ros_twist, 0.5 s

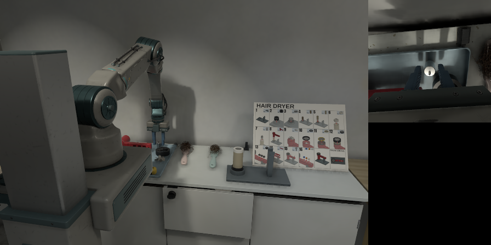R 651 7 36, 1 1 -100, 2 -100 -1, 36. Base. Camera -568 -400 557, 93 20 -31, 21 -98 -2

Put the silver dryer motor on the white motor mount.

twist: {linear: {x: 0.000, y: 0.000, z: -0.002}, angular: {x: 0.00, y: 0.00, z: 0.00}}
gripper: {position: 0.017}
cmd_vel: {linear: {x: 0.000, y: 0.000}, angular: {z: 0.000}}
